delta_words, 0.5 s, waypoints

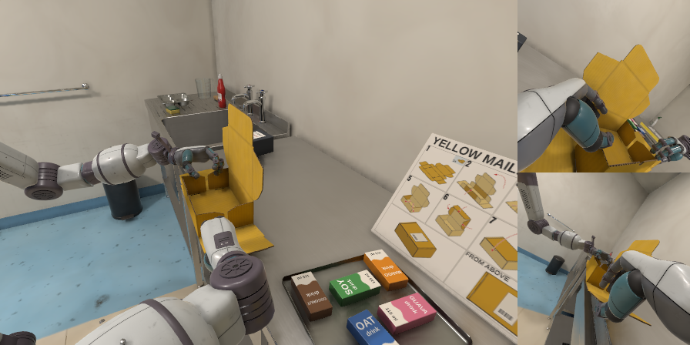R -104 466 502, -14 82 55, -20 -57 79, 36, tips 21 29 153, 30 86 154, 5 86 154. L -183 434 850, 39 20 -90, -92 16 -37, 44, tips 22 -25 153, 30 -90 154, 6 -90 154. Base. Camera 523, -1 46 89, 100 2 0

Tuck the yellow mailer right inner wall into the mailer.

R right 7 up 86 away 66 tipaway 2 ccw 4 tipleft 1 close 3t500503499m500500500 L down 18 near 2 tipnear 1 tipleft 1 open 10t486510499i500500500m496498500 B500500500
